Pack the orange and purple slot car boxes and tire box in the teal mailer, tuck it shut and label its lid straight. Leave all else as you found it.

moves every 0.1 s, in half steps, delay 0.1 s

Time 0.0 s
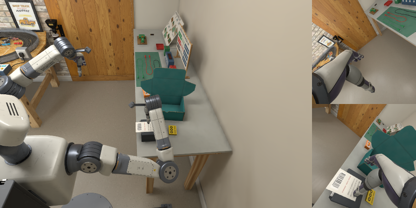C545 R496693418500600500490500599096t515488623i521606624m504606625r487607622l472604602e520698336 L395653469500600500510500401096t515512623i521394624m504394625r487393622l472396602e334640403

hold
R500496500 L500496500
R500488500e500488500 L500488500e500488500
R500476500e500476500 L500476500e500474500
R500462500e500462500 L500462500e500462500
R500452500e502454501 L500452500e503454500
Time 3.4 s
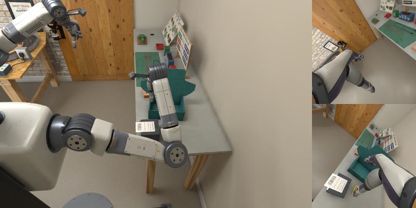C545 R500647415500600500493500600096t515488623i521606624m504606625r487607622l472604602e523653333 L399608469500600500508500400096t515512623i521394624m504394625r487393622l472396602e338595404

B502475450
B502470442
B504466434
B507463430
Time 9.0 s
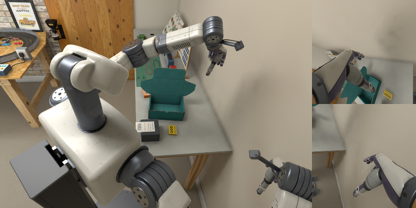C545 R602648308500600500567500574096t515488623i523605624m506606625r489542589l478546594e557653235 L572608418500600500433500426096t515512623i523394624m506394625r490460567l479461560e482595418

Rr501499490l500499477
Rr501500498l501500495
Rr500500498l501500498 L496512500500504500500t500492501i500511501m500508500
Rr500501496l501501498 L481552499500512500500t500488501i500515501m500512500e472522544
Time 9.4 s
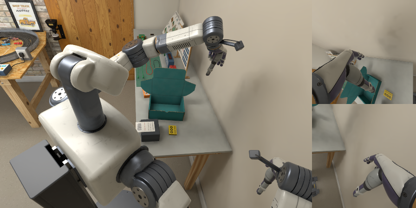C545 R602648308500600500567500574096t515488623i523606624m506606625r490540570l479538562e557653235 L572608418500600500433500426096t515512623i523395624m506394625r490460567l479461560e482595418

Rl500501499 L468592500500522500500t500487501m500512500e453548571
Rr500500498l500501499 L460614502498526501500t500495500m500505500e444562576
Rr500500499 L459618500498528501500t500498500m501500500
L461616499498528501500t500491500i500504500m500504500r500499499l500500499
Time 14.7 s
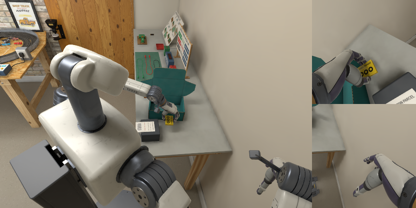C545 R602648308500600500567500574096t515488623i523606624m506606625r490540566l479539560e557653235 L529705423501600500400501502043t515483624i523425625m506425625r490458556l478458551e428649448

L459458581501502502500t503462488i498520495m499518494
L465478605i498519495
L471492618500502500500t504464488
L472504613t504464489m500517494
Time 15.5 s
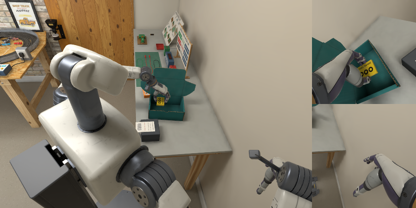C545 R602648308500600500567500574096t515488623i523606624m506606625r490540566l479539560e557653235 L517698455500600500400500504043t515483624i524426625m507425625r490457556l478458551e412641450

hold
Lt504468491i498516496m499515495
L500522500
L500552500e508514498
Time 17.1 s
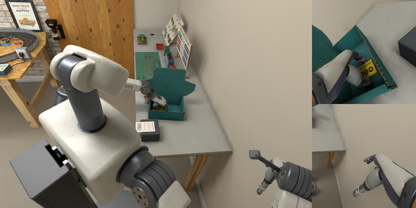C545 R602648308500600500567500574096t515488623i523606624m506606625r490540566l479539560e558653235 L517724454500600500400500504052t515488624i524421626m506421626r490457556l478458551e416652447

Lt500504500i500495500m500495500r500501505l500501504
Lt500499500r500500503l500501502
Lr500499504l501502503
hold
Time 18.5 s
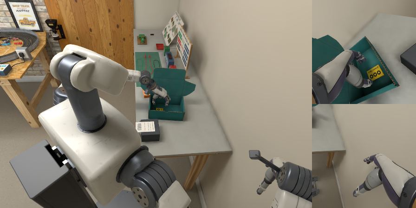C545 R602648308500600500567500574096t515488623i523606624m506606625r490540566l479539560e557653235 L516703454500600500400500504065t515493625i524413626m506413626r490460566l478461559e411642450

L391466491507494500500
L379478491507492500500
L378488496505492501500
L386498510505494501500
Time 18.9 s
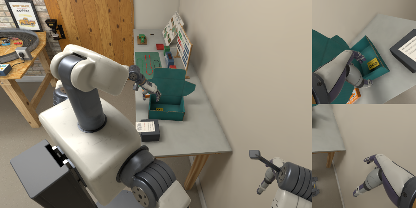C545 R602648308500600500567500574096t515488623i523606624m506606625r490540566l479539560e557653235 L500695453500600504400500501067t515494625i524412626m506412626r490460566l478461559e392636447

L396516532505494501500
L405532552507494500500
L411544569508492502500
L416548575508492502500
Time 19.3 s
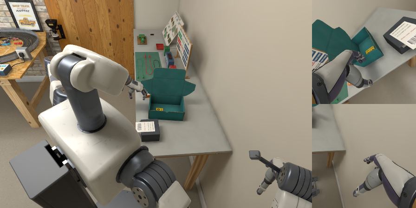C545 R602648308500600500567500574096t515488623i523606624m506606625r490540566l479539560e557653235 L476696458499600510400500495068t515494625i524412626m506412626r490460566l478461559e373631439

L422550577507492500500
L436546578507494500500
L469536575507494500500
L510526575508494502500e533516522
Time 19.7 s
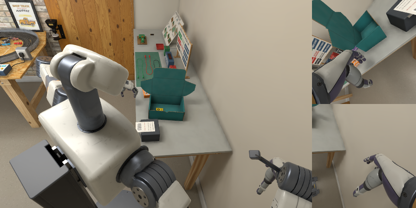C545 R602648308500600500567500574096t515488623i523606624m506606625r490540566l479539560e557653235 L460706473498599514400500490068t515494625i524412626m506412626r490460566l478461559e367629435

L555514572508492502500e561520539
L586506573510492501500e581526546
L603500572509492500500
L606500573509492500500
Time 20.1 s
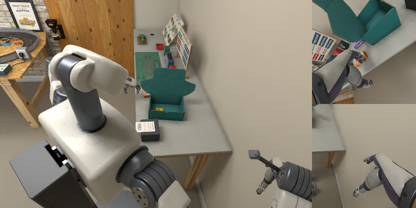C545 R602648308500600500567500574096t515488623i523606624m506606625r490540566l479539560e558653235 L468709488496598519401499486068t515494625i524412626m506412626r490460566l478461559e378633441

L606500573510492501500
L593500562508494502500
L559498538
hold
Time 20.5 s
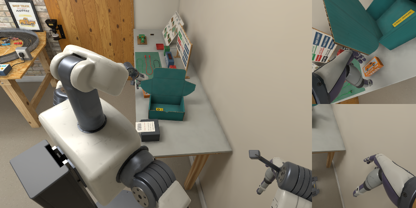C545 R602648308500600500567500574096t515488623i523606624m506606625r490540566l479539560e558653235 L488709502495597524402500481068t515494625i524412626m506412626r490460566l478461559e398639448

hold
hold
hold
hold
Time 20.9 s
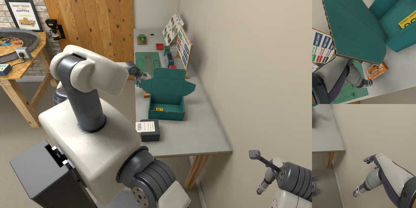C545 R602648308500600500567500574096t515488623i523606624m506606625r490540566l479539560e558653235 L490709504495597525402500480068t515494625i524412626m506412626r490460566l478461559e401640449

hold
L500502500
hold
hold
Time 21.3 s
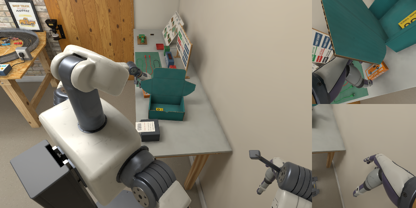C545 R602648308500600500567500574096t515488623i523606624m506606625r490540566l479539560e558653235 L490709504495597525402500480068t515494625i524412626m506412626r490460566l478461559e401640449

hold
L502524499
L502548499i500499500
L500560500t500493500i499502500m500504499r500500499
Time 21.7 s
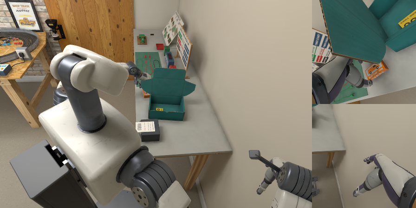C545 R602648308500600500567500574096t515488623i523606624m506606625r490540566l479539560e557653235 L490711504495597525402500480068t515494625i524412626m506412626r490460566l478461559e402641449

L498556501502498499500t500498500i500502500m500502500r499500500
L500546500t500490500i500505500m500505500r500500499l501500499
L499534498t500502500i500501500m500499500r500500501l501500500
L500518500m500499500
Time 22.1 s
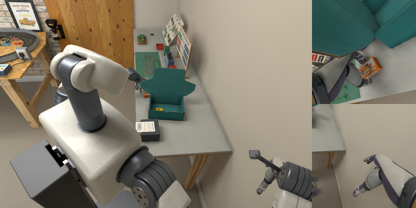C545 R602648308500600500567500574096t515488623i523606624m506606625r490540566l479539560e558653235 L490722504495597525402500480060t515490625i524414626m506415625r490460566l479461559e404646448

Ll500500501e506496503
hold
Lt500495500i500505500m500506500
Lt500489500i500511500m500512500
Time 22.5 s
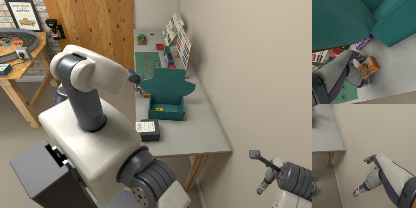C545 R602648308500600500567500574096t515488623i523606624m506606625r490540566l479539560e557653235 L490724504495597526402500480063t515492625i524414626m506414625r490460567l479461560e405646448

Lt500489500i500511500m500512500
Lt500490500i500512500m500511500
Lt500502500i500506500m500501500
Lt500492499i500504499m500504499r500500499l500500499
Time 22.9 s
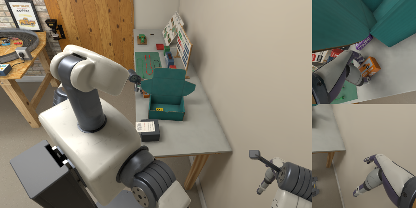C545 R602648308500600500567500574096t515488623i523606624m506606625r490540566l479539560e557653235 L490724504495597526402500480043t515483625i524426626m506426626r490460567l479461560e405646448

Lt502472493i499511497m499511496r500500497l500500497
Lt504455484i498519494m499519492
Lt505454481i497522493m499521491r500500497l501499497
Lt505453480i497526492m499525490r500500497
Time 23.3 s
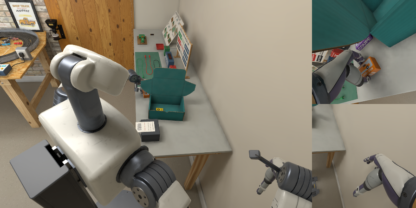C545 R602648308500600500567500574096t515488623i523606624m506606625r490540566l479539560e557653235 L490724504495597526402500480039t515481624i524427626m506427625r490460564l478461557e405646448

Lt505454481r500500497l501499498
Lt505456482i498525492m500523491r500500497l500500498
Lt504460485i498522494m500521493r500500497l500500498
Lt503464488i498520495m500519494l500500498
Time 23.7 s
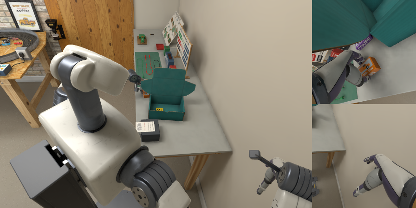C545 R602648308500600500567500574096t515488623i523606624m506606625r490540566l479539560e557653235 L490724504495597526402500480038t515481624i523427625m505428625r490460561l479460555e405646448

Lt503468490i498518496m499517495r500499497l500499498
Lt503471492i498516496m500516495l500499498
L499498498t502473493i498515496m500514495
Lt502475494i498514497m500513496r500499499l500499499
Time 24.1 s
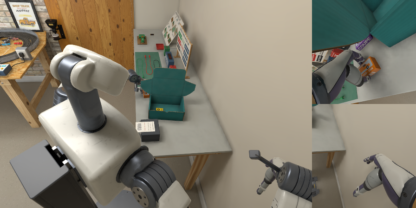C545 R602648308500600500567500574096t515488623i523606624m506606625r490540566l479539560e557653235 L490724504495597526402500480039t515481624i524427626m506427626r490459557l478459552e405646448

Lt502475494
Lt502472493i499514497m499514496r499498499
Lt502468491i499516496m499516495
Lt503465489i498518495m499517494
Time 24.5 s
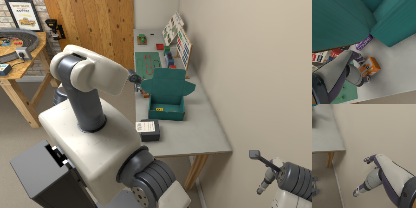C545 R602648308500600500567500574096t515488623i523606624m506606625r490540566l479539560e557653235 L490724503495597526402500480040t515482625i524427626m506428626r490458556l478458551e405646448

L497486499t503464489
L495458499
L477444488500502500500
L446454471
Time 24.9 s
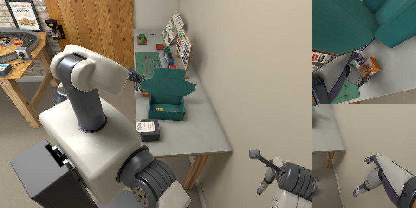C545 R602648308500600500567500574096t515488623i523606624m506606625r490540566l479539560e557653235 L490721503495596526402500480039t515482625i523428625m506428625r490457556l478458551e403644448

L420470456498504501500
L406476448497506499500
L405480442499506498500
L410480439500506500500t503465489
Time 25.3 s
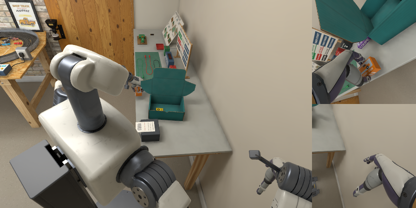C545 R602648308500600500567500574096t515488623i523606624m506606625r490540566l479539560e557653235 L477713496495597526402500482039t515482625i523428625m506428625r490457556l478458551e387638445

L435476434500506500500
L465472426498506501500
L498468416498506501500
L526464409498506501500
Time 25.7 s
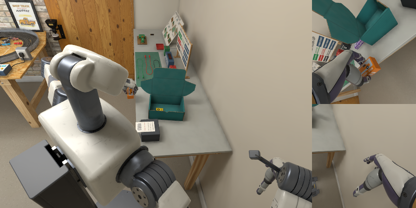C545 R602648308500600500567500574096t515488623i523606624m506606625r490540566l479539560e557653235 L463707481497596526401500487039t515482625i523428625m506428625r490457556l478458551e371632437

L545460405498506501500t503466490
L552458406498506501500
L560462411500506500500e523502517
L567468425500508500500t502467490i498517496m500516494
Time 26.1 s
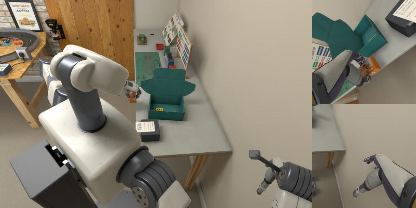C545 R602648308500600500567500574096t515488623i523606624m506606625r490540566l479539560e557653235 L470701465497597526400500490039t515482625i523428625m506428625r490457556l478458551e370631436

L580476447
L594488471498506501500
L607496494497506499500
L616500505499508498500
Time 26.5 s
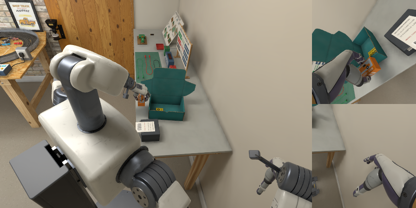C545 R602648308500600500567500574096t515488623i523606624m506606625r490540566l479539560e557653235 L488696453498597526400500495039t515482625i523428626m507428625r490457556l478458551e381634442

L618502509500506500500
L616502510502506499500
L618502509502506499500
L616502510502506499500t502468491i499516496e612510510
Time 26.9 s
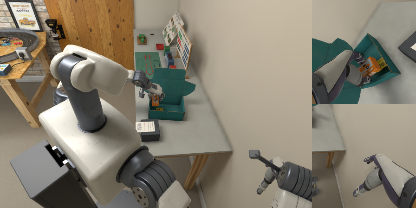C545 R602648308500600500567500574096t515488623i523606624m506606625r490540566l479539560e558653235 L511696455500597526400500499039t515482625i523428626m507428625r490457556l478458551e403640449

L619502510500506500500e615506504
L617502511500506500500e615504496
L592502507
L550500503501502497500
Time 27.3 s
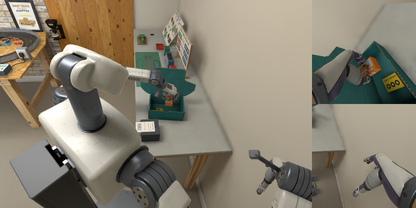C545 R602648308500600500567500574096t515488623i523606624m506606625r490540566l479539560e557653235 L534697457500597525400499503039t515482625i524428626m507428625r490457556l478458551e425642450

hold
hold
hold
hold
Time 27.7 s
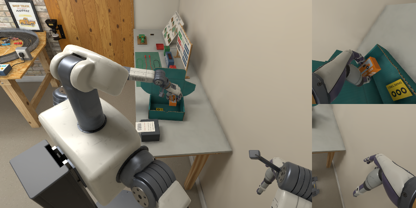C545 R602648308500600500567500574096t515488623i523606624m506606625r490540566l479539560e557653235 L537697458501597525400500504039t515482625i524428626m507428625r490457556l478458551e431642449

Lt503469491m499515495
L503502501
hold
hold
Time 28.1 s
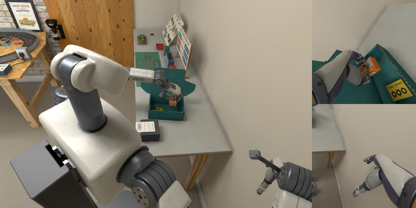C545 R602648308500600500567500574096t515488623i523606624m506606625r490540566l479539560e557653235 L538697458501597526400500504039t515482625i524428626m506428625r490457556l478458551e431642449

hold
hold
L500530500
L500562500
L499584498
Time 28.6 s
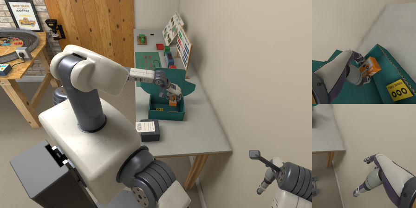C545 R602648308500600500567500574096t515488623i523606624m506606625r490540566l479539560e557653235 L538698458501597526400501504039t515482625i524428626m506428625r490457556l478458551e431643449

L501580502
L500576500
L500570500
L499556498e508520491
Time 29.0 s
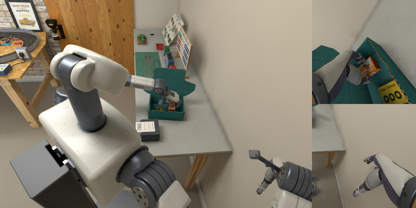C545 R602648308500600500567500574096t515488623i523606624m506606625r490540566l479539560e557653235 L538714458501597525400500504039t515482625i524428626m506428625r490457556l478458551e433651446

L500540500t502476494i498512497m499512496
L500520500t501492499i499504499m500504499
L500508500t500501500i500499500m500499500
Lt500503500i501497500m500497500
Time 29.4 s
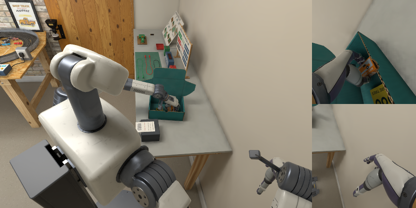C545 R602648308500600500567500574096t515488623i523606624m506606625r490540566l479539560e557653235 L538723458501597525400500504040t515482625i524428626m506428625r490457556l478458551e434654445

Lt500504500i500495500m500495500
Lt500509500i500488500m500488500r500500503l501502503
Lt500506500i500491500m500491500r500501504l500501503
Lt500503500i500496500m500495500r500502507l500501504
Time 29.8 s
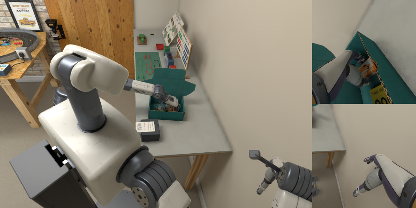C545 R602648308500600500567500574096t515488623i523606624m506606625r490540566l479539560e557653235 L538723458501597525400500504053t516489625i524420626m506421626r490457557l478458552e434654445

Lt500499500
Lr500499503l501502504
Lr500500502
Lr500500502l501501503
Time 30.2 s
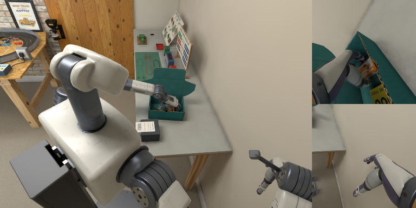C545 R602648308500600500567500574096t515488623i523606624m506606625r490540566l479539560e557653235 L538723458501597525400500504060t515491625i524416626m506416626r490459563l478460556e434654445

Lr500501502
hold
hold
hold
L498500501
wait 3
R484516537507494508500t500511501i500485501m500488500 L500456500
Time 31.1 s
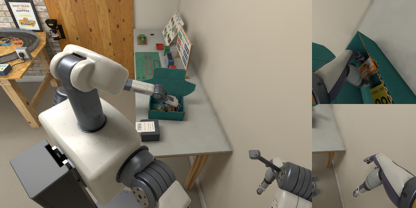C545 R602648308500600500567500574096t515488623i523606624m506606625r490540566l479539560e557653235 L538723458501597526400500504060t515491625i524416626m506416626r490460566l479461559e434654445

R469530575513488518500 L500412500
R460540599516484523500t500513501i501488500m500488500 L501382502
R458540600516486523500t500512500i501489500m500488500 L495392499t500495500i500505500m500506500
R458542600518486524500t500512500i500488500m500488500 L475412493497502502500t500489500i500511500m500512500e469454518
